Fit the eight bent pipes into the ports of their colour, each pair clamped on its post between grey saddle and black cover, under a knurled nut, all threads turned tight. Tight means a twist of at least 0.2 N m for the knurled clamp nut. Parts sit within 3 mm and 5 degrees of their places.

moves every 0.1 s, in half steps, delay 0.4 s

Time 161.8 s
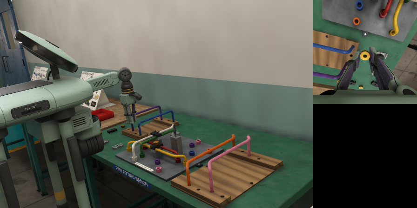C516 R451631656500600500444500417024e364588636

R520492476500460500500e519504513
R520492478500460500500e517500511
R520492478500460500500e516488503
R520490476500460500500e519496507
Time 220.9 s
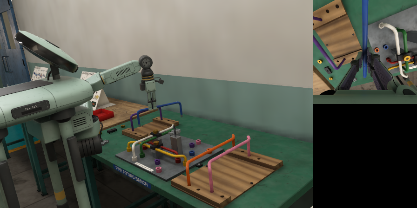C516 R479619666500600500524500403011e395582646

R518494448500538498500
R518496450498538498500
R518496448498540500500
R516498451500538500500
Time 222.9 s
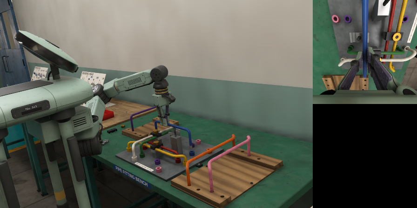C516 R495631624499600500422499437011e412593652

R500502500
R500506498
R500510498
R500510500
R500510500
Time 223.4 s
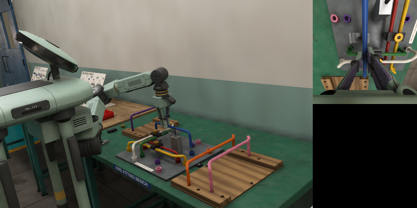C516 R495632624500600500422499437011e412593652

R500512500
R500512500
R500510500
R500510500
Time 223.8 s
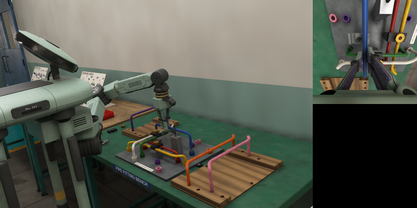C516 R495634624500600500422500437011e412594653

R500512500
R500512500
R500510500
R500510500
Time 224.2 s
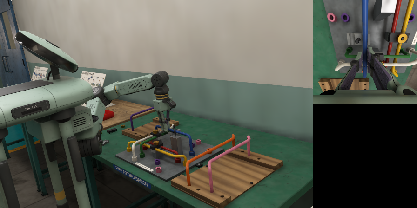C516 R495636624500600500422499437011e412595653

R500500500500500500500
hold
hold
hold
hold
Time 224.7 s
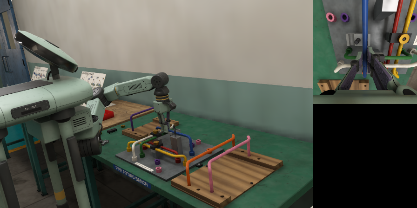C516 R495638624500600500422500437011e412596653

hold
R500500500500500500510
R500500500500500500508
hold
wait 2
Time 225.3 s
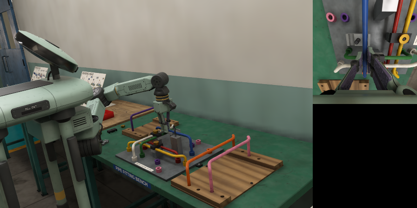C516 R495638624500600500422500437012e412596653

hold
R500488500
R500472500
R500450498
R502436496500502500507
R509432481502510500500
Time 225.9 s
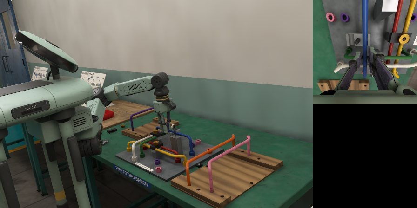C516 R495638624500600500422500437019e412596653

R517442463500522500500
R526454446500532500500
R529468438500536502500
R531480433500540500500
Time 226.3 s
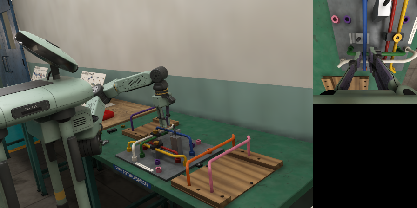C516 R495629623500600500422500437020e413592652

R533488431500540500500
R533494431500540500500
R533496431500540500500
R531498433500540500500
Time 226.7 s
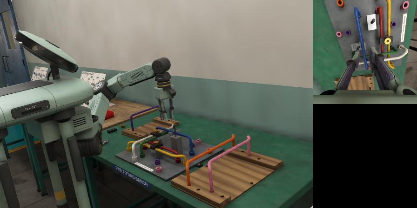C516 R500619614500600500411500454026e422587649

R533500431500540500500
R533502431500540500500
R531504433498540498500
R531504433498540498500
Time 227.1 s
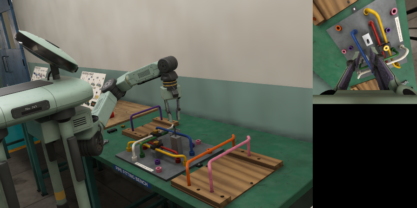C516 R507617600500600500402500481026e435586646

R531504433500538500500
R533504431500540500500
R533506431500540498500
R531508431498540498500
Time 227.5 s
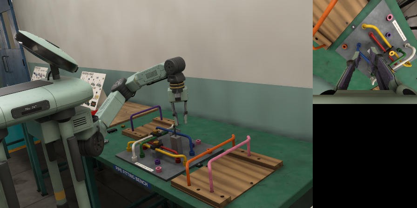C516 R514617585499600500401499510026e449586640

R531510431500540500500
R533514431500540500500
R533518433500540498500
R529526436498540498500
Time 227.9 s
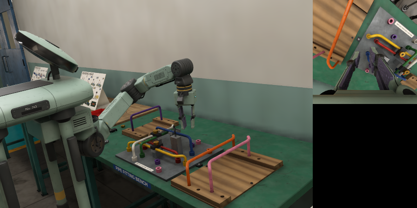C516 R520618572500600500407499537026e461587632

R528534440500536498500
R521542454500526500500
R514548471500516500500
R507538487498508498500
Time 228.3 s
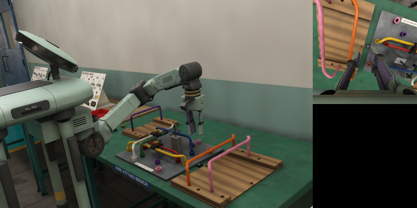C516 R527621558500600500422499562026e473589623

R502528496
R500512500
R500504500500500500500
hold
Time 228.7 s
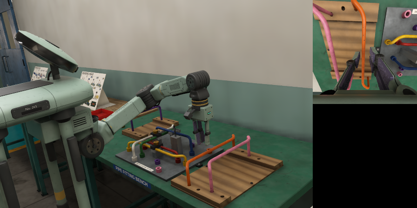C516 R532629548499600501436499577026e480594617

hold
R498508500
R498516500
R500526500
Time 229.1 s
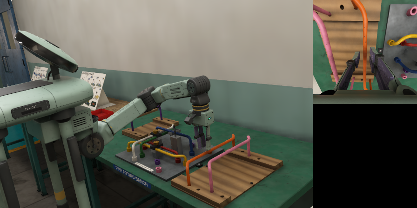C516 R532633548500600500437500577026e480596618

R500530500
R500526500
R498516500
hold
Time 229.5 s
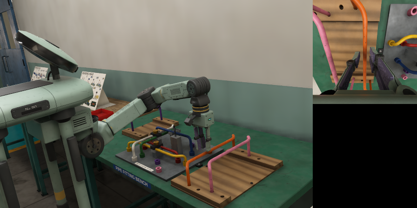C516 R532634548500600500437500578026e480596618

R500502500
hold
R500500500500500500474
R500500500
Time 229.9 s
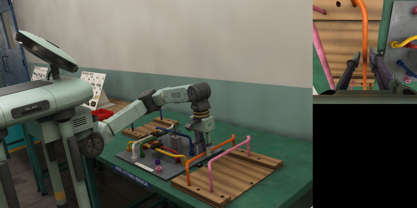C516 R532639548500600500437500578026e480599619

hold
hold
hold
hold
hold
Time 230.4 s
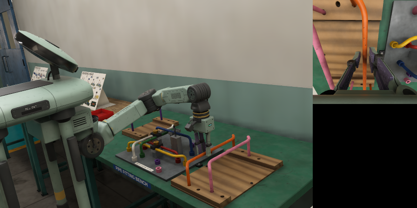C516 R532639548500600500437500578017e480599619

hold
hold
hold
R500488500
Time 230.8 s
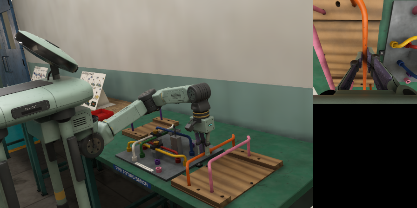C516 R532639548500600500437500578011e480599619

R500474500
R500456500
R498444502500498500500
R497442512502492500500
R494446525502484500500
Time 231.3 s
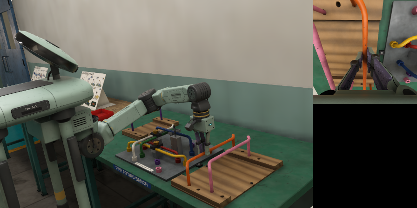C516 R532637548500600500437500577011e480598619

R491454539500472498500
R488464549500466500500
R484472557500462500500
R484480555500462500500
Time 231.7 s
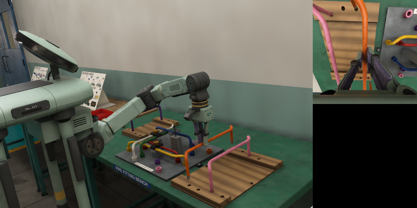C516 R532627549500600500434500575011e479594617

R486484555502462500500
R486486555502462500500
R486488555500462500500
R486490555500462500500
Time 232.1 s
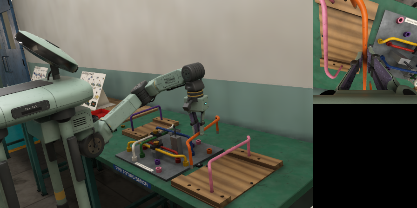C516 R528620561500600499415500553011e471588625

R486490557502462500500
R486492555502462500500
R484494555500462500500
R484494555500462500500
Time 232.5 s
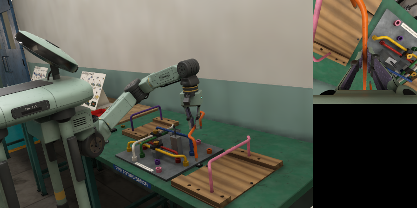C516 R526618571500600500405500532011e465587629

R486496557500462500500
R486496557502462502500
R486498555502462502500
R484500555502462500500
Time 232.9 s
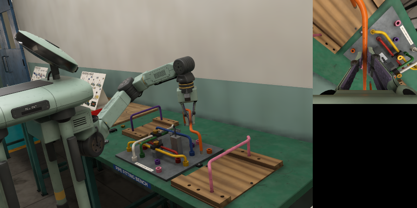C516 R522617584500600500400501501011e454585636

R484502555500464500500
R486506557500462500500
R486512555500462500500
R486518553502462500500
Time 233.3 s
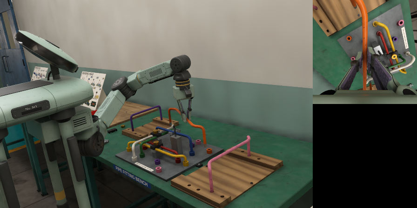C516 R519617595500600500404500473011e446584640

R488526549502466502500
R489534539502472502500
R492546527
R497550512500494500500
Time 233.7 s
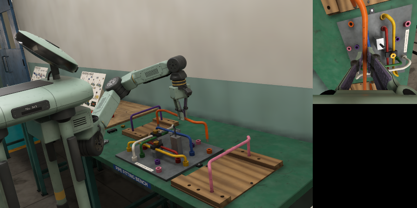C516 R516619607500600500415500448011e437584644

R498540502
R500524500
R500510500
hold
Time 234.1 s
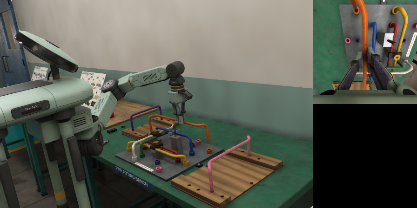C516 R514628612500600500422500437011e433588647

hold
hold
R500500498
R502502500
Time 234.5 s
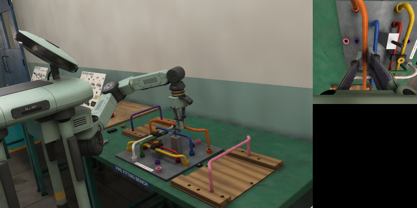C516 R514631612500600500422500437011e433589648

R502506500
R502508500
R500510498
R500510500
R500510500
R500512500
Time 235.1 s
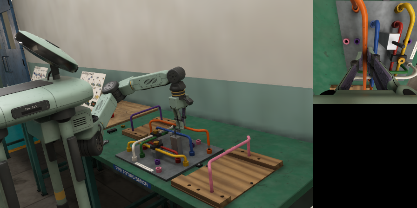C516 R514632612500600500422500437011e433590648

R500512500
R498512500
R498510500
R500510500
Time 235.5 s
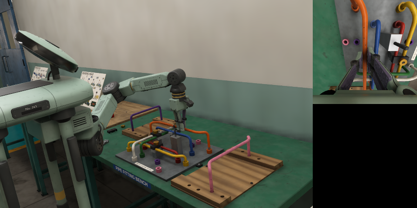C516 R514635612500600500422500437011e433591648

R500510500
R500506500
R500506500
R500500500
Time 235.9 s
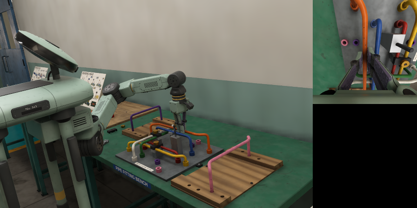C516 R514637612500600500422500437011e433592649

hold
hold
hold
hold
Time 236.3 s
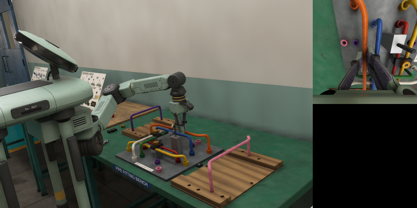C516 R514638612500600500422500437011e433592649

hold
R500500500500500500510
R500500500500500500508
hold
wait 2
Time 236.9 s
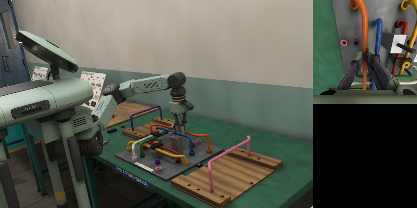C516 R514638612500600500422500437011e433592649

hold
hold
hold
hold
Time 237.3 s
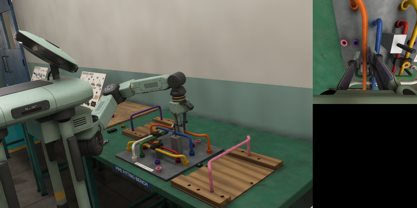C516 R514638612500600500422500437021e433592649

R500488500
R500472500
R498446502
R492430505500500500540
R477428512500502500540
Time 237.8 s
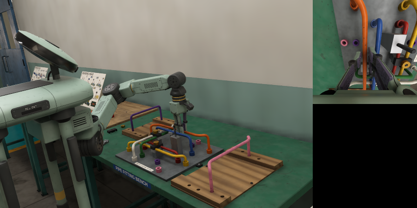C516 R514638612500600500422500437019e433592649

R458440523500504500540
R437456537500504500540
R417472548500506500540
R404490553500508502500
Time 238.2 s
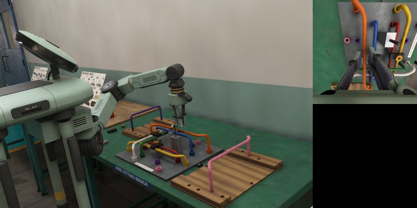C516 R513626613500600500422500437021e433588647

R400502556500508502500
R398512558500508502500e388520508
R398518558500508502500e379512497
R398522558500508502500e376504483
